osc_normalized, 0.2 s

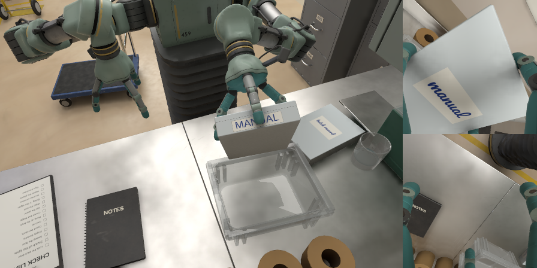R 429 -299 226, 0 0 -100, 0 100 0, 142, tips 0 -82 147, 71 41 147, -71 41 147. L 702 -43 306, 89 -13 -43, 40 -24 89, 142, tips 0 69 149, 77 -37 143, -84 -41 138. Camera 1024 -229 717, -63 14 -76, 29 95 -7

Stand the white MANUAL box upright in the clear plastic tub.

[0.000, 0.000, 0.000, 0.000, 0.000, 0.000, -1.00, 0.000, 0.000, 0.000, 0.000, 0.000, 0.000, 0.000, 0.000, 0.000, 0.201, 0.059, 0.025, -0.154, -0.241, 0.075, -0.90, 0.000, 0.000, 0.000, 0.000, 0.000, 0.000, 0.000, 0.000, 0.000]
